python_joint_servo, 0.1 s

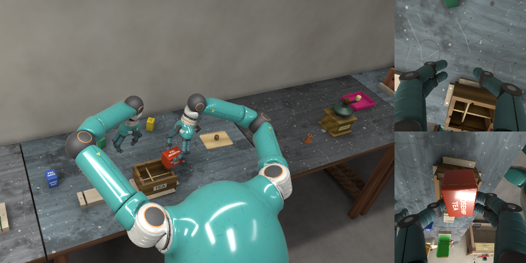R joints 98 52 -46 109 -78 91 69, 435 -26 158, -7 37 -93, -98 -20 0, 45, tips 0 -31 145, 12 31 147, -12 31 147. L joints 126 53 -92 88 -81 81 -19, 578 118 121, 15 6 -99, 18 -98 -3, 45, tips 0 32 145, 12 -30 147, -12 -30 147. Torso joints 411. Base. Camera -531 525 1227, 63 -43 -65, -46 -88 12
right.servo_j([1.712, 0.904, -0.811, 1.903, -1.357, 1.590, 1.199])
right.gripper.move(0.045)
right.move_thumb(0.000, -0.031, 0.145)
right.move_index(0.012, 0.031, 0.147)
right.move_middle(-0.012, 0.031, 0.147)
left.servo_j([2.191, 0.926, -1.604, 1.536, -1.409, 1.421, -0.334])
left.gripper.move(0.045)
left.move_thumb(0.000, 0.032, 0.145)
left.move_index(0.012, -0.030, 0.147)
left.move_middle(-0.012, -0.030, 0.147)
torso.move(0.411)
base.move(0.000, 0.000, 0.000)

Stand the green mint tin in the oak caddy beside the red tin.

right.servo_j([1.765, 0.809, -0.867, 1.834, -1.451, 1.542, 1.371])
right.gripper.move(0.029)
right.move_thumb(0.000, -0.013, 0.140)
right.move_index(0.012, 0.015, 0.143)
right.move_middle(-0.012, 0.016, 0.143)
left.servo_j([2.176, 0.873, -1.644, 1.327, -1.468, 1.377, -0.402])
left.move_index(0.012, -0.031, 0.147)
